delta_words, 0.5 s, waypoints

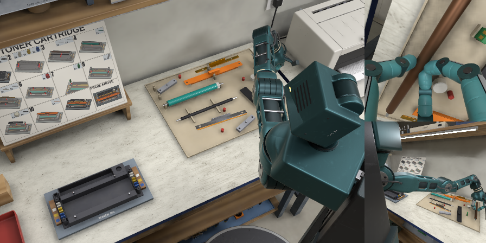R 377 1211 1138, 0 100 -1, -90 0 -44, 8, tips 0 -22 152, 6 4 147, -6 4 147. Base. Camera 1252, 2 80 60, 100 -3 0

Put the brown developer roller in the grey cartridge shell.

R up 124 open 10t500532480i475486478m524486478 B500500500
